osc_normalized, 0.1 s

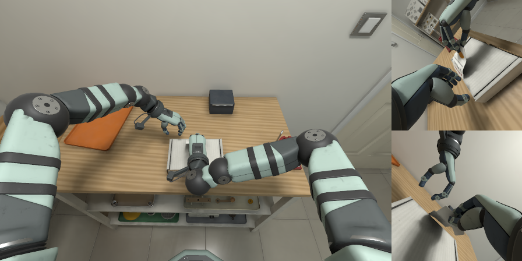R 515 5 138, 60 -1 -80, 80 0 60, 0, tips 13 34 104, 17 43 105, 3 45 104, -11 41 101. L 578 89 122, -1 0 -100, -3 100 0, 35, tips 12 -16 104, 18 -63 105, 3 -63 105, -11 -63 102. Base. Head 0 52. Camera 132 1 701, 62 0 -79, 0 -100 0

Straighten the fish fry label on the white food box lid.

[-0.022, 0.002, -0.030, 0.000, 0.000, 0.000, 1.00, 0.000, 0.000, 0.000, 0.000, 0.000, 0.000, 0.000, 0.000, 0.000, 0.000, 0.000, 0.000, -0.002, -0.044, -0.006, 0.000, 0.000, 0.000, 0.12, 0.000, 0.000, 0.000, 0.000, 0.000, 0.000, 0.000, 0.000, 0.000, 0.000, 0.000, 0.000, 0.000, 0.000, 0.000, 0.000, 0.000]
